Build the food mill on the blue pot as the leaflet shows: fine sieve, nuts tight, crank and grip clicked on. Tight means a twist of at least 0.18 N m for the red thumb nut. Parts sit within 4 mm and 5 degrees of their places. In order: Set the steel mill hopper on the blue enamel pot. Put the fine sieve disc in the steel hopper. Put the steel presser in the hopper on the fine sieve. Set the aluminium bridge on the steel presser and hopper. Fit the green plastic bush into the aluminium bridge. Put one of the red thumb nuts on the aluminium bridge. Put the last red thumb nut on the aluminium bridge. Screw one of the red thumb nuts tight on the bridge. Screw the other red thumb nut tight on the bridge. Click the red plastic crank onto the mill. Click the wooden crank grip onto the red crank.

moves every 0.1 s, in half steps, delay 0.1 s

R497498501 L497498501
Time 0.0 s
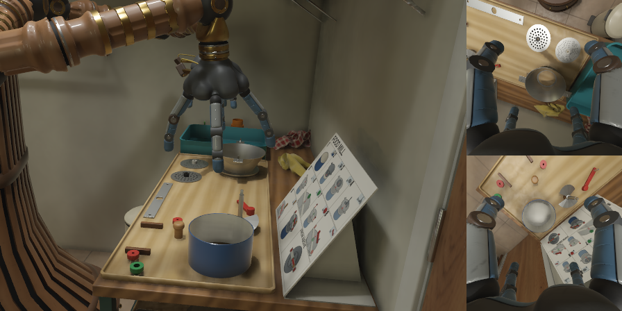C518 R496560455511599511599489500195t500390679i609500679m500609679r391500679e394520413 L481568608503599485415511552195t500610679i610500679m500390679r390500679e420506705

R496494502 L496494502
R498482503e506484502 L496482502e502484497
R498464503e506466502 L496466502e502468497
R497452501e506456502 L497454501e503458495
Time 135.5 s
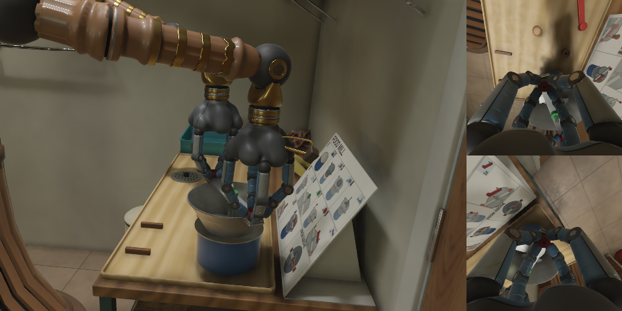C518 R516587431499600499400499491022t500479679i521500678m500521679r478500679e416498406 L493587485500600501568499573023t500521678i521500678m499479678r479501678e451513581

R497496501498536499500 L499498502499596502500t500492496i488500494m501513493r513499493e508482496
R497498501498560499500 L499498502501598503500
R497498501501580498500t500509496i491501495m498488494r512498494e502530518 L496498502500596500500t500493496
R497496501500592500500t500510495i489501494m498486493r514498493 L496496502500596500500
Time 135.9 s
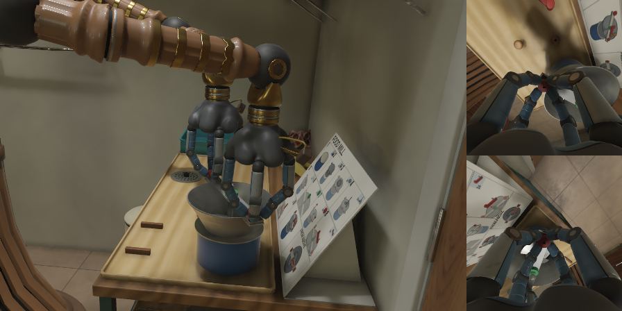C518 R516587431499600499401499517022t500479679i521499678m501521679r478501679e416499405 L493587485500600501600500509022t500521678i521500678m499479678r479501678e453508581

R497498501498596499500i488501494 L496498502500596500500
R496498502498596499500i489501494m498486492 L498498503500596500500
R496496502498596499500r513497493 L498496503500596500500
R497496501498596499500 L498496503500596500500
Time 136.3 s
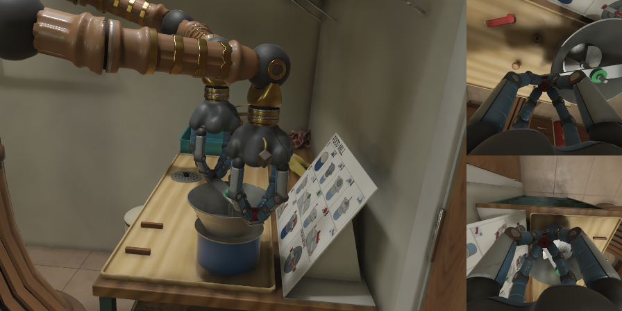C518 R516587431500600500437500578022t500480679i521499678m501521679r479501679e415504406 L493587485501600501580500440022t500521678i521500678m500479678r479501678e455503581

R497498501498596499500 L499498502500596500500e504490491
R497498501500596500500 L496498502502596501500
R499496502500596500500e510502521 L496498502502598501500
R497496501500596500500 L499498502499598502500e508474488
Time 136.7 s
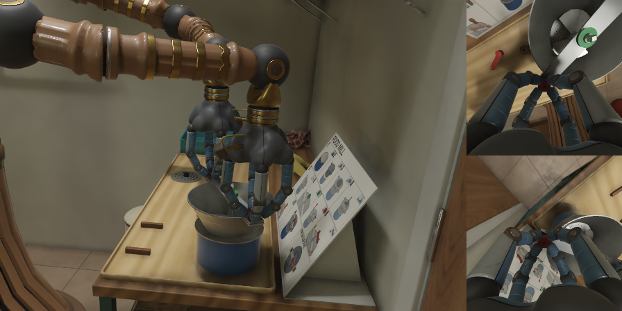C518 R516587431500600500505500600022t500480679i521500678m501521678r479501678e414507407 L493587485501600501519501402022t500521678i521501678m500479678r479501678e456499581

R497496501498596499500 L499498502499596502500
R497498501498596499500 L498496503500596500500
R497498501500596500500e508504520 L496498502502596501500
R497496501500594500500 L496498502502594501500
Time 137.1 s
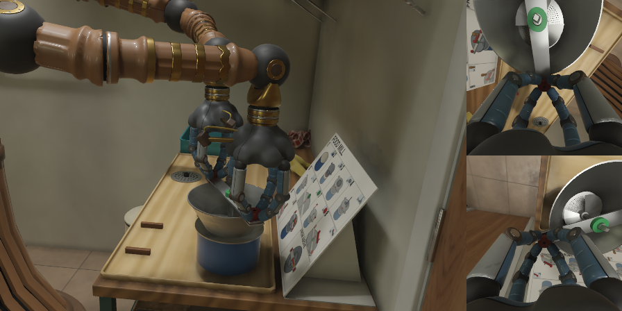C518 R516588431500600499571501570022t500480679i521499678m501521678r479501678e414510409 L493587485501600500448501415022t500521678i521501678m500479678r480501678e457494581

R497496501498592499500m497486493 L496498502500592500500
R497496501498592499500 L496498502500592500500
R497496501500592500500e508504517 L496496502502592501500
R497498501500592500500 L497498501502592501500
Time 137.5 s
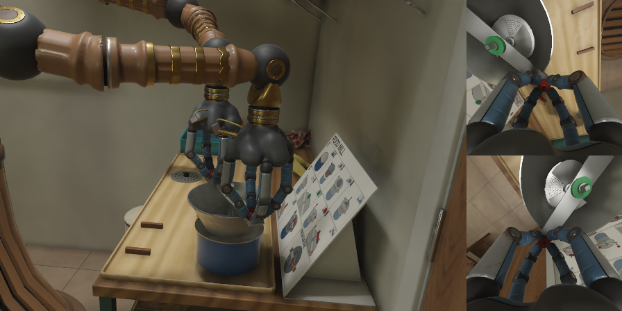C518 R516587432500600499600500506022t500480679i521499678m501521678r479501678e413512410 L493587485501600500405501470022t500521677i521500678m500479678r480501678e458490580

R497496501498592499500 L497498501502592501500i487499493m499512494r512500494
R497496501498592499500 L498496503500592500500
R497498501498592499500e507502519 L498498503499592502500
R497496501498592499500 L498498503502592501500
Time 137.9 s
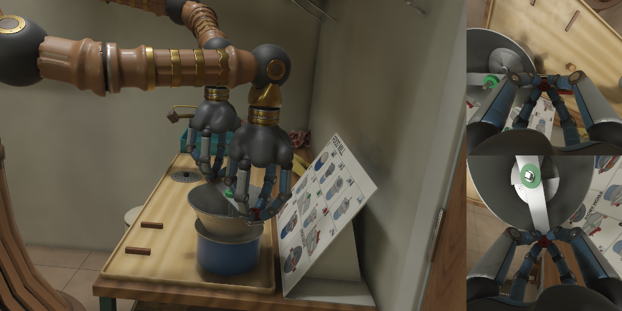C518 R516588432499600500580500440022t500479679i521499678m501521678r479501678e413515412 L493587485501600501408501539022t500521677i521500678m500479678r479501678e459488580

R497496501498592499500i488502494m496487494r513497494 L496498502502590501500
R496498499498592499500 L496498502500564500500
R496498502498594499500e505504518 L496498502500526500500
R496498502498596499500
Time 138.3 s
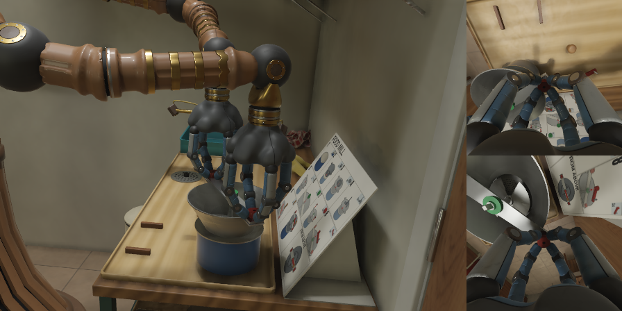C518 R516588431499600500522500402022t500479679i521499678m500520678r479500679e413518414 L493587485500600500448500585022t500521677i521499678m499479678r479501678e459486579

R496498502498596499500
R496498502498574499500
R497498501500536500500
Ri490501495m498487493r514498493 L499498502t499496498i492500496m501508496r508499496
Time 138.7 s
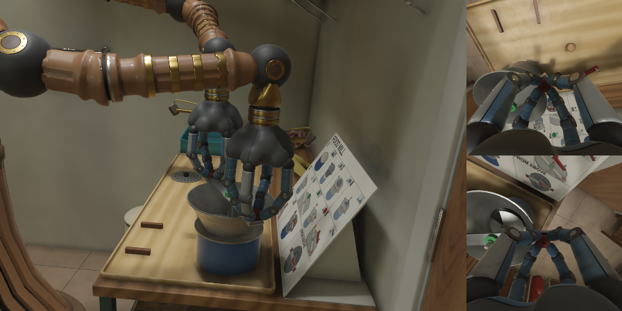C518 R516588431499600499456499410022t500479679i520500678m499521679r478500679e412520417 L493587485500600501449500586022t500521677i521499678m499479678r479501678e459486579

Rt500509496i492501496m498489494r512498494 Lt499495498i491501495m501510495r510499495
Rt500508496i494501497m499490495r511499495 Lt499496498i492500496m501508496r508499496
R496496502t500504498i497500498m499495497r506499497 L497496501t500498499i495500498m500504498r504499498
R496496499t500501500i499500500m500499500r501500500 Lt500500499i500499500m499500500r500501500
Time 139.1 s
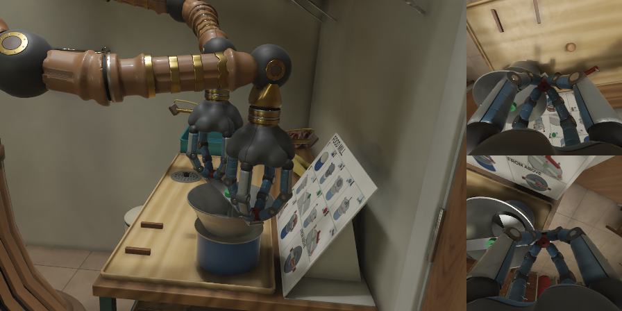C518 R516588431499600500453499412022t500479679i520500678m499521679r478500679e413520417 L493587485500600501449500586023t500521678i521500678m500479678r479501678e459486579

R496496499t500499500i501500500m500501500r499500500 L496496502t500501500i501500500m500499500r499500500
Rt500499500m500502500r498500500 Lt500501500i501500500m500499500r499500500
Rt500498499i502500499r498500499 Lt500502500i502500500m500498500r498500500
Rt500498499i502500499m500503499r497500499 Lt500503500i503500500m500498500r497500500
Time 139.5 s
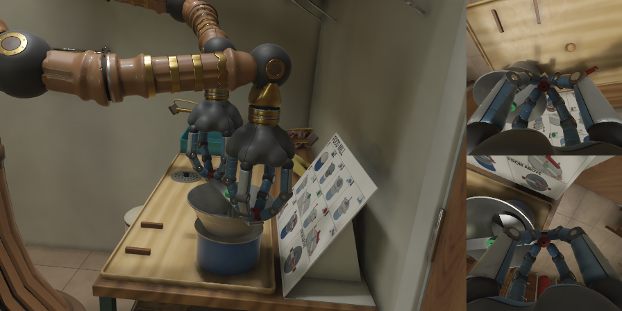C518 R516587431499600500453499412026t500477680i522499678m499522679r476500680e412520417 L493587485500600501449500586026t500522678i523500678m499476679r477500679e459486579

Rt500494499i506500500m500505500r496500500 Lm500497499
Rt500496499 Lr497500500
R497498501498486499500t500497500i503500501e507486500 Lt500502501i502500500m500497500r497500500
R497498501500460500500i501500501 Lt500502501i502500500
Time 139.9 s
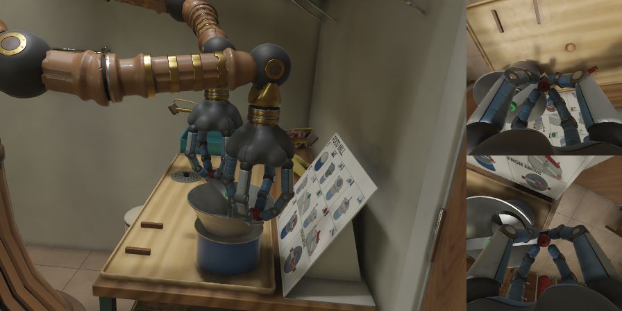C518 R516587431499600500453499412035t500472679i527499678m499526678r473500679e412520417 L493587485500600501449500586031t500525678i526500678m499474678r474500679e459486579

R497496501500434500500 Lt500502501
R497496501501416498500m501501500 Lt500502500
R497498501502406501500t500501500 L499498502500488500500i501500500
R497498501502404501500e513474499 L497498501500464500500t500501500
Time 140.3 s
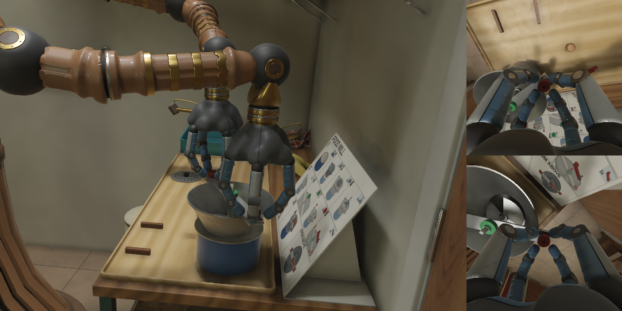C518 R516587431500600499497499400037t500471679i528499679m500528679r472500679e412519414 L493587485500600501449500586035t500527679i527500678m499472679r472500679e459486579

R496498502500404500500 L497498501500442500500
R497496501500406500500 L497498501499424497500
R496498502502408501500 L499498502499412497500
R497496501502408501500e512478501 L499498502500408500500
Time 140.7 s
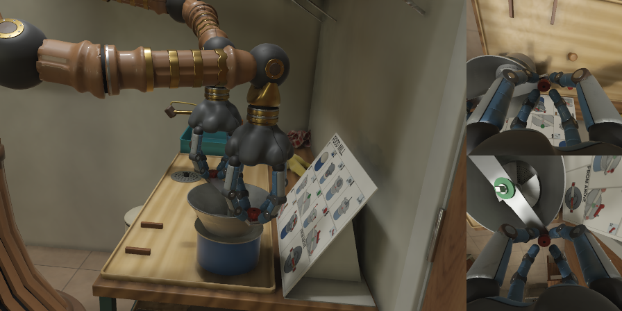C518 R516587431500600499565499424037t500472679i528499679m500528679r472500679e413516412 L493587485500600501419500559036t500528679i528500678m499472679r472500679e459486579

R497498501502408501500 L499498502500408500500
R497496501500410500500 L497498501498408499500
R496498502500410500500 L497498501498408499500
R497498501500408500500e514478504 L496498502500408500500
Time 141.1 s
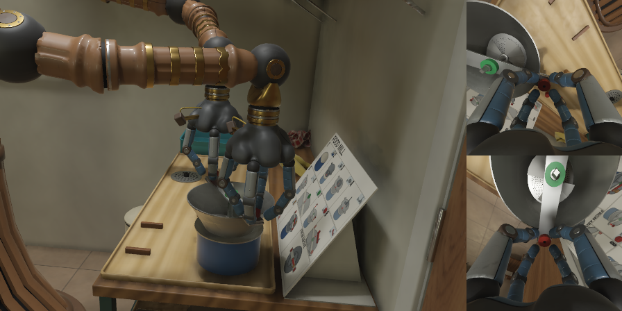C518 R516587431500600499599500484037t500472679i528499679m500528679r472500679e413513410 L493587485500600501400500492036t500528679i528500678m499472679r472500679e459488580

R497498501502408501500 L496498502500408500500
R497496501502408501500 L497498501499408497500e495528497
R496498502500408500500 L499500502499408497500
R497496501500408500500 L498500503500408500500
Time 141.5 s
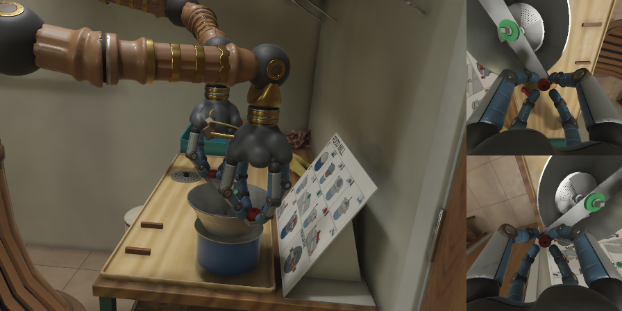C518 R516587431499600500586501552037t500472679i528499679m500528679r472500679e414510409 L493587485500600501430501429036t500528679i528500678m499472679r472500679e458491580

R497496501500406500500 L497498501500406500500
R498498503500404500500e513482509 L497498501498404499500
R496500502500404500500 L497498501499404497500e495522497
R497496501500404500500 L499498502501404498500
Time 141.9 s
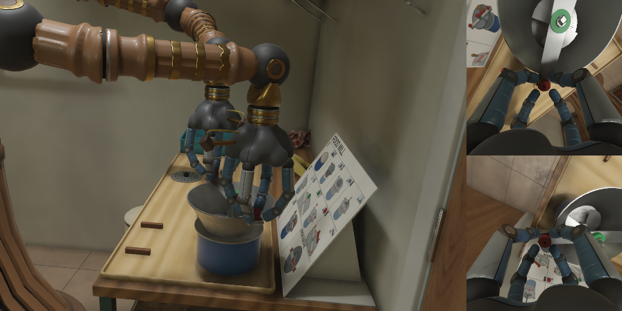C518 R516587431500600499530501595037t500472679i528499679m500528679r472500679e414507408 L493587485500600501494501400036t500528679i528500678m499472679r472500679e457494581

R497496501502404501500 L497500501500404500500
R496498502502404501500 L497498501498404499500
R496498502500404500500e511486509 L498498503499404497500
R498498503500404500500 L498498503501404498500
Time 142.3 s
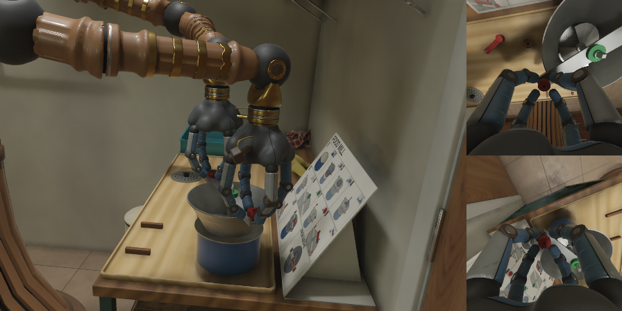C518 R516587431499600500458500591037t500472679i528499679m500528679r472500679e414505407 L493587485500600500563500422036t500528679i528500678m499472679r472500679e456498581

R497496501500404500500e513478509 L497500501500404500500
R497498501500404500500 L497500501500404500500
R497496501500406500500 L499498502500406500500e493524493
R496498502500408500500e511482509 L497498501498408499500
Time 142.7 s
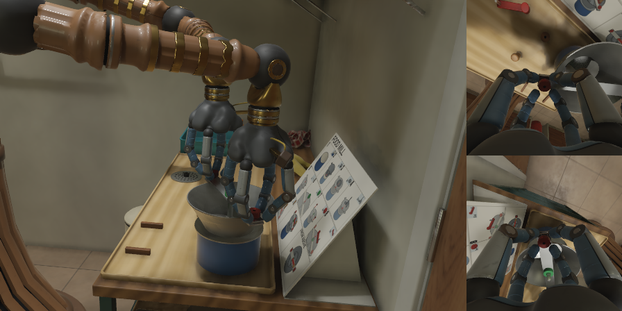C518 R516587431499600499408500539037t500472679i528499679m500528679r472500679e415501406 L493587485500600501599500485036t500528679i528500678m499472679r472500679e456501581

R497496501500432500500 L496500502501406498500
R497496501500470500500 L497498501501406498500
L497498501500404500500
L499498502498404499500e491530492
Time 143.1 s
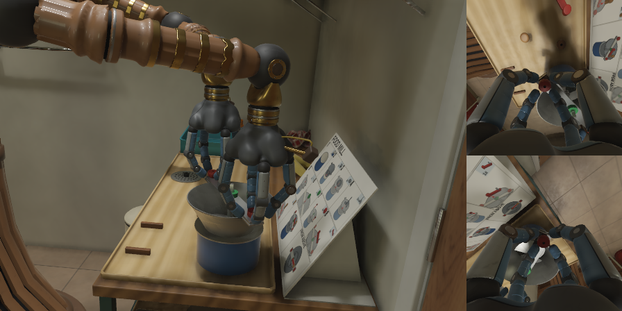C518 R516587431499600499400499491037t500472679i528499679m500528679r472500679e416499405 L493587485500600501584499554036t500528679i528500678m499472679r472500679e454506581

L499500502498422499500
L499500502500462500500
L497498501
L497498501501500498500
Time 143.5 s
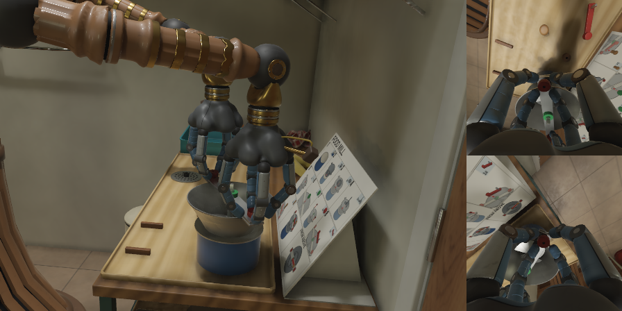C518 R516587431499600499400499491037t500472679i528499679m500528679r472500679e416499405 L493587485500600500545500589036t500528679i528500678m499472679r472500679e452510581

R497498501
L497498501500500500500
Rt500505500i495501500m500495500r506500500 Lt500496500i496500500m501504500r504500500
Lt500490500i491500500
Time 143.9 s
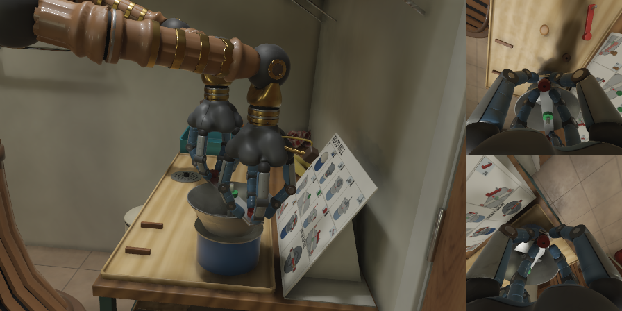C518 R516587431499600499400499491036t500472679i528499679m500528679r472500679e416499405 L493587485500600501544499590036t500528679i528500678m499472679r472500679e452510581

Rt500505500i495500500m500495500r506500499 Lt500496500i496500500m500505500r505500500
Rt500505500i495500500m500495500r502500499 Lt500495500i495500500m500505500r505500500
Ri495500500m500495500 Lt500501500i496500500m500505500r505500500
Rt500502498i497500498m500497498r506500497 Lt500499499i498500499m500502499r502500499
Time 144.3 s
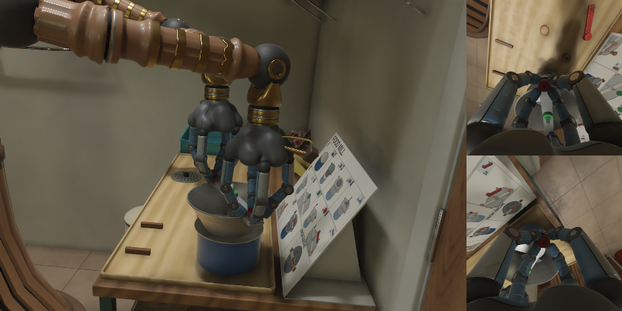C518 R516587431499600499400499491025t500478679i522500679m500523679r476500679e416499405 L493587485500600501544499590025t500522679i522500679m500477679r477500679e452510581

Rt500504497i494500496m500493496r511500496 Lt500495497i493500496m500506496r506500496
Rt500506496i492500495m500491494r513500494 Lt500491495i489500493m500511493r511499493
Ri493500496r511501495 L498498503500512500500t500490495i487500493m500512493r513499493
Rm499492496 L498498503500538500500
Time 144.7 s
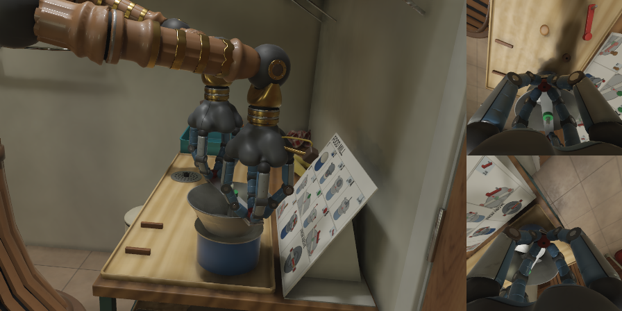C518 R516588431499600499400499491023t500479678i521500678m501522678r478499679e416499405 L493587485500600501545499589022t500521678i521499678m500479678r479501678e452510581

L497496501500564500500t500492496i488501494
L497496501500582500500r512500494
R497496501500510500500 L497496501500594500500
R497496501500534500500 L497496501500596500500
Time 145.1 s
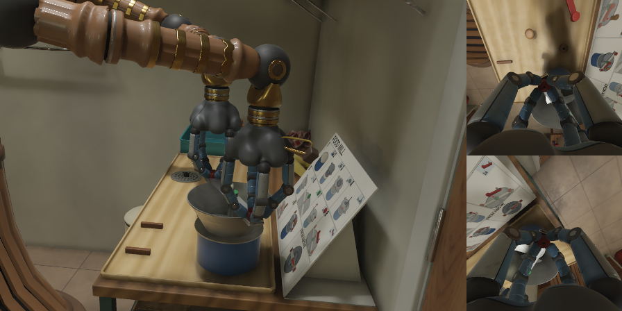C518 R516588431499600499400499492023t500479678i520500678m500522678r478500679e416499405 L493588485501600501584499555022t500520678i520499678m500479678r479501678e454507581

R497496501501558498500 L497496501502596501500
R496496502499578497500t500506497i492500496m498491495r512499494e502528518 L496496502502596501500
R497496501498590499500t500507496i490500495m498489494r513498493 L496496502499596502500
R496498499500596500500t500508496i489501494m498487493r515498492 L498496503499596502500
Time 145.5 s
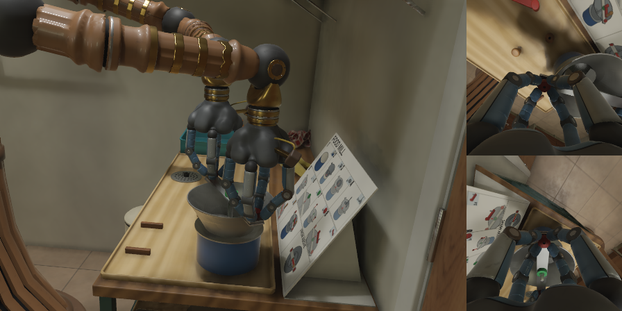C518 R516588431500600500408500540023t500479678i521499678m501522678r478501679e415502406 L493588485500600501599500484022t500521678i520499678m500479678r479501678e455501581

R497496501500596500500 L498498503500598500500e503490492
R497496501498596499500m498488494r514498493 L498496503500598500500
R497496501498596499500 L496496502500596500500e508476488
R497496501498596499500 L496498502500596500500
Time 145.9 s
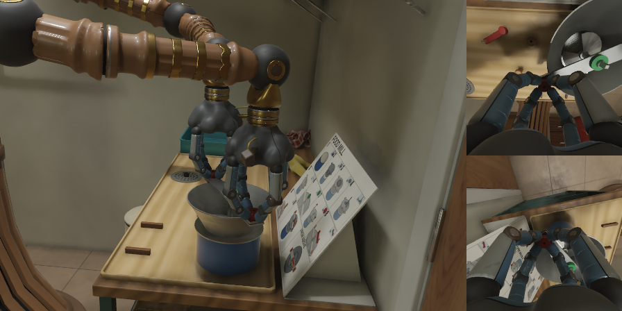C518 R516588431500600500459500591022t500480678i520500678m501522678r478501679e414506407 L493588485500600500562500421022t500521678i520500678m499479678r479501678e456498581

R497496501500596500500 L498496503502596501500
R497496501499596502500 L498496503502594501500
R497496501497594501500e510502521 L498498503500594500500
R497496501498592499500 L496498502500592500500
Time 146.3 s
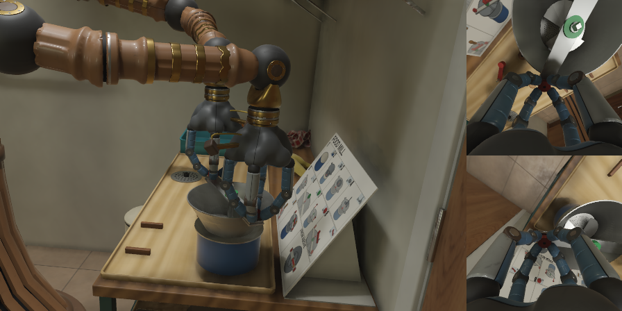C518 R516588431499600500530500595022t500480678i521500678m501522678r479501678e414509409 L493588485501600501494501400022t500521678i520500678m500479677r479501678e458493580

R497496501498592499500 L495496504502592501500
R497496501498592499500 L496496502502592501500
R498496499498592499500i488502494m496487493r513497493e508500517 L498498503502592501500
R498496499500592500500 L498498503500592500500
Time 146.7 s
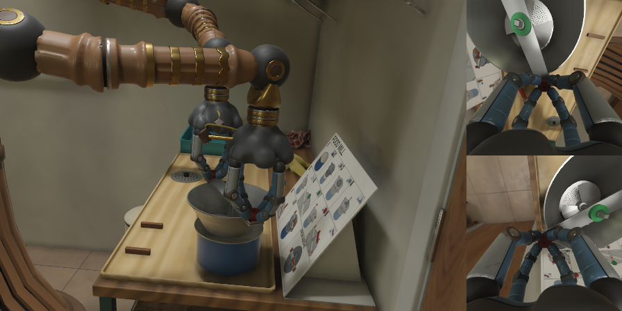C518 R516588431500600499585501553022t500480678i521500678m502522678r479501678e413512410 L493588485501600501431501428022t500521678i521500678m500479678r479501678e458490580

R498496499500592500500 L498498503500592500500i487501493m500510495
R497496501498592499500 L497498505502592501500
R497496501498592499500 L498498503502592501500
R497496501498592499500e508502517 L498498503502592501500e500504493
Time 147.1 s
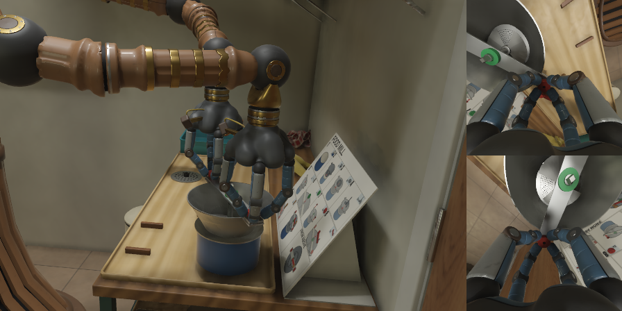C518 R516588431499600500599501485022t500479678i521500678m501521678r479500678e413515412 L493588485501600500400501490022t500520678i521500678m501479678r479500678e459488579

R497496501498592499500m497489494 L496496502502592501500
R497496501498592499500 L496498502500592500500
R497496501498592499500 L498498503500592500500e502482489
R497496501498590499500 L498496503502592501500
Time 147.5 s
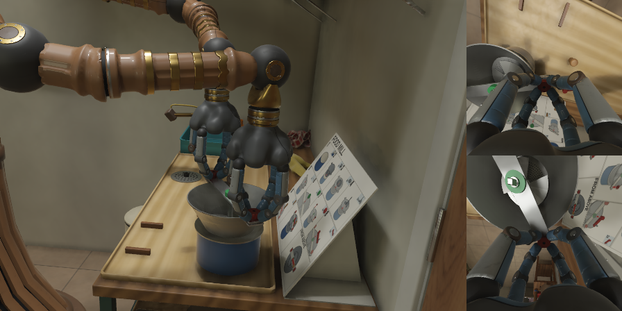C518 R516588431499600500565500424022t500479678i521500678m501521678r479499678e413517413 L493588485500600500418500557022t500520678i521499678m500478678r479500678e459487579

R497496501498592499500e507502519 L496498502502574501500
R497496501498594499500 L496496502500536500500
R497496501498596499500
R496496502498596499500e507502519 L496498502500500500500
